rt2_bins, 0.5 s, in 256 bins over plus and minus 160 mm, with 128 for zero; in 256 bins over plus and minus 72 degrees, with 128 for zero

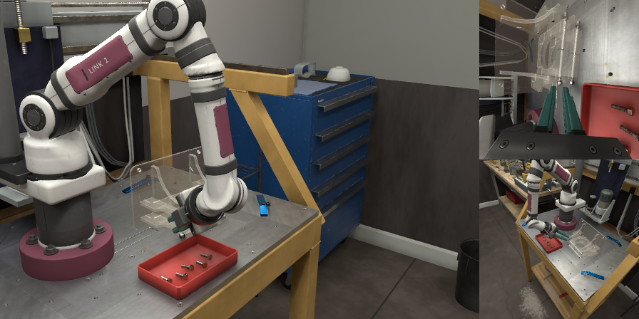R 165 -128 46, 30 76 -58, -6 -59 -81, 13. Camera -449 -737 483, 76 56 -33, 59 -81 1

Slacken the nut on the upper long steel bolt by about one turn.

0 129 127 126 161 126 132 214
